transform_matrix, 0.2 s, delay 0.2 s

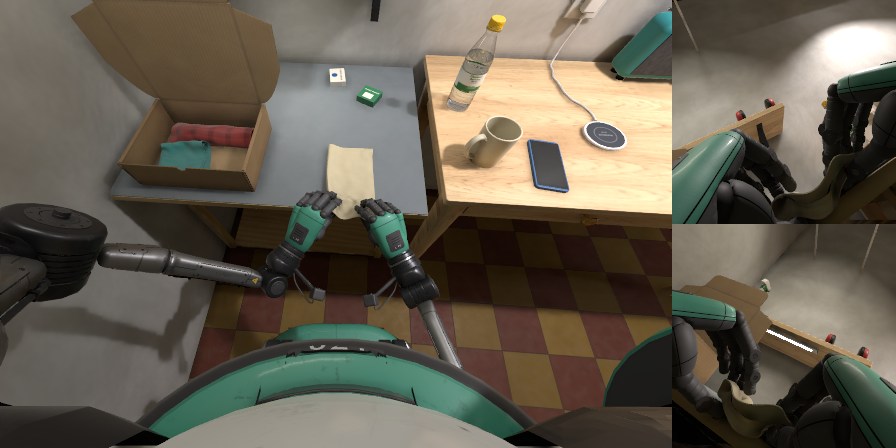R 433 -58 19, 81 42 -41, 36 19 91, 0, tips 15 37 125, 20 51 126, 4 52 126, -12 47 122, -28 49 110. L 442 4 21, 76 -51 -40, -32 23 -92, 24, tips 16 -23 124, 21 -61 125, 4 -62 125, -13 -58 122, -28 -59 109. Base. Head 0 55. Camera 128 0 543, 46 0 -89, 0 -100 0
right matrix: -0.464 0.361 0.809 0.433 0.886 0.190 0.424 -0.058 0.000 0.913 -0.408 0.019; gripper: 0.000; thumb: 0.015 0.037 0.125; index: 0.020 0.051 0.126; middle: 0.004 0.052 0.126; ring: -0.012 0.047 0.122; little: -0.028 0.049 0.110
left matrix: -0.559 -0.325 0.763 0.442 -0.829 0.226 -0.512 0.004 -0.006 -0.919 -0.395 0.021; gripper: 0.024; thumb: 0.016 -0.023 0.124; index: 0.021 -0.061 0.125; middle: 0.004 -0.062 0.125; ring: -0.013 -0.058 0.122; little: -0.028 -0.059 0.109
base: 0.000 0.000 0.000
head: 0.001 0.959

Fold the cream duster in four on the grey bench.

right thumb: 0.018 0.070 0.110; index: 0.019 0.032 0.117; middle: 0.005 0.042 0.121
left matrix: -0.559 -0.329 0.761 0.441 -0.829 0.230 -0.510 0.005 -0.007 -0.916 -0.402 0.026; gripper: 0.028; thumb: 0.015 -0.025 0.124; index: 0.021 -0.069 0.125; middle: 0.004 -0.069 0.126; ring: -0.013 -0.065 0.121; little: -0.028 -0.067 0.109
